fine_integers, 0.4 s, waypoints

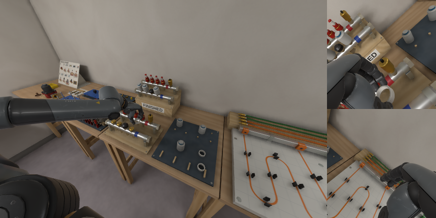R 401 -364 403, -1 0 -100, 100 0 -1, 96, tips 17 -13 122, 29 106 123, 6 107 125, -18 107 121. L 512 352 160, 0 0 -100, -98 18 0, 29, tips 17 -22 123, 25 -68 125, 6 -68 124, -14 -43 56. Base. Head 22 36. Camera 131 33 574, 75 30 -58, 37 -93 0
40093,-36438,40341,-22188,-22182,87,9600,1686,-1271,12193,2906,10598,12349,560,10701,12461,-1797,10680,12108,51222,35167,15970,20096,-24133,-32,2923,1653,-2216,12338,2541,-6793,12496,560,-6786,12419,-1355,-4266,5628,0,0,0,3840,6210

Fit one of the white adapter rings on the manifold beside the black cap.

40108,-36474,40329,-22197,-22185,89,9600,1682,-1266,12195,2905,10593,12351,560,10697,12462,-1797,10676,12109,49288,38590,12615,21289,-23007,-132,1437,1834,-3731,11976,2442,-5854,12278,560,-6239,12228,-1334,-4195,5683,-4,0,0,3837,6215
